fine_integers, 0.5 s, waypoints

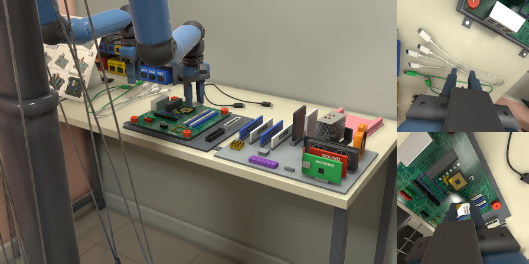R 454 -83 891, 0 -1 -100, 91 -41 0, 32. L 482 200 909, 0 0 -100, -97 -24 0, 29. Base. Camera -798 -1001 1489, 74 53 -42, 58 -82 -3
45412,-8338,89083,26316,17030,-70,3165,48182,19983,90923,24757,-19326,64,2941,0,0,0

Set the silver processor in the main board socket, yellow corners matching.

47058,-2873,86849,22224,22157,58,2133,48172,19987,90922,24753,-19321,72,2941,0,-12,-2
